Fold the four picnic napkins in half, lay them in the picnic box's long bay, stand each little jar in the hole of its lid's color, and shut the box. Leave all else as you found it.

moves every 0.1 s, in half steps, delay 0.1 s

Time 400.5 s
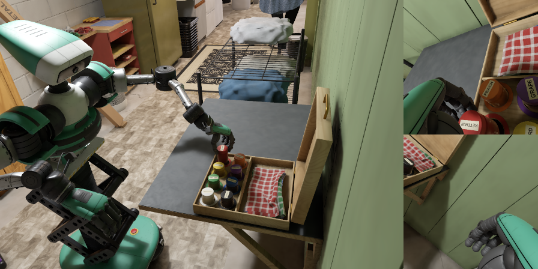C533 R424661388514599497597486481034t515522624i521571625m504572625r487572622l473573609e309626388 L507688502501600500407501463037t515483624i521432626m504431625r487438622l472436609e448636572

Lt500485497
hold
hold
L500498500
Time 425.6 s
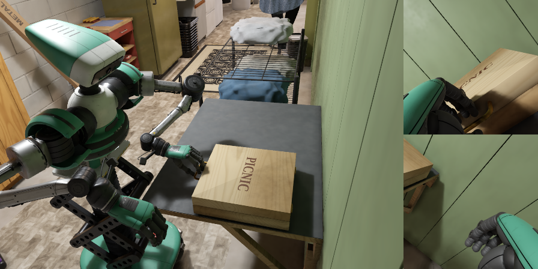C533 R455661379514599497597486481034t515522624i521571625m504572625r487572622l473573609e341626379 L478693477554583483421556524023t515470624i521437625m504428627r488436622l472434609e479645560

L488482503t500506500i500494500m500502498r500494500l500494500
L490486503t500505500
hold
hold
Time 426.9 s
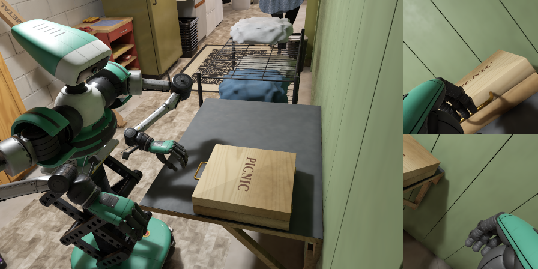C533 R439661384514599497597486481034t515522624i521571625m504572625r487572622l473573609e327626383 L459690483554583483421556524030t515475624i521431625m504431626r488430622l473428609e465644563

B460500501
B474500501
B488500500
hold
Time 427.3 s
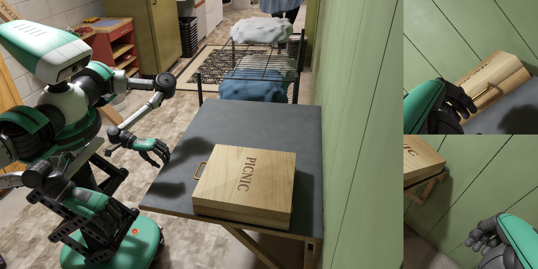C533 R424661389514599497597486481034t515522624i521571625m504572625r487572622l473573609e311626388 L444689487554583483421556524029t515475624i521431625m504431626r488430622l473428609e449644568

hold
hold
hold
hold
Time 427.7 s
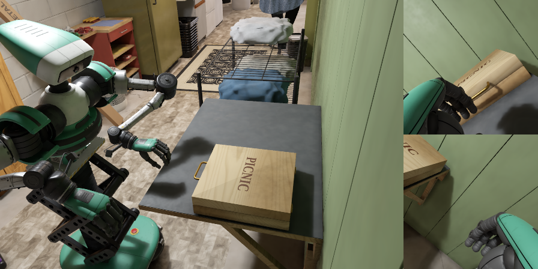C533 R425662388514599497597486481034t515522624i521571625m504572625r487572622l473573609e310626388 L445690487554583484421556524029t515475624i521431625m504431626r488430622l473428609e448644568

hold
hold
hold
hold
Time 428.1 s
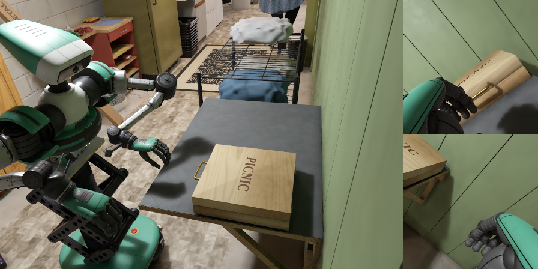C533 R425662388514599497597486481034t515522624i521571625m504572625r487572622l473573609e310626388 L445690487554583484421556524029t515475624i521431625m504431626r488430622l473428609e448644568

hold
hold
hold
hold
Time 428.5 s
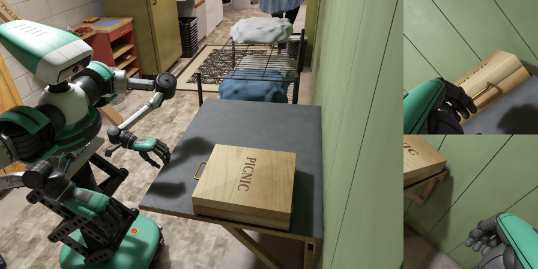C533 R425661388514599497597486481034t515522624i521571625m504572625r487572622l473573609e310626388 L445690487554583483421556524029t515475624i521431625m504431626r488430622l473428609e448644568

hold
hold
hold
hold
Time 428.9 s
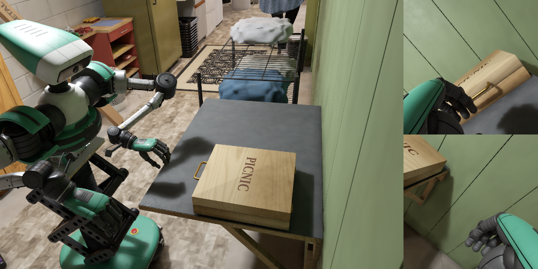C533 R425661388514599497597486481034t515522624i521571625m504572625r487572622l473573609e310626388 L445690487554583483421556524029t515475624i521431625m504431626r488430622l473428609e448644568

hold
hold
hold
hold
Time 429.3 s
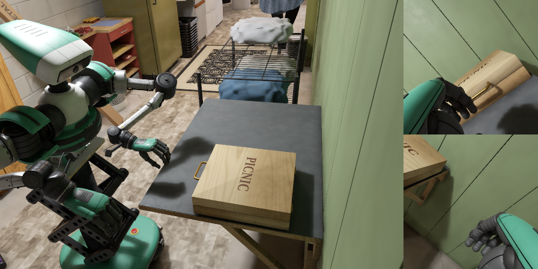C533 R425661388514599497597486481034t515522624i521571625m504572625r487572622l473573609e310626388 L445690487554583483421556524029t515475624i521431625m504431626r488430622l473428609e448644568

done
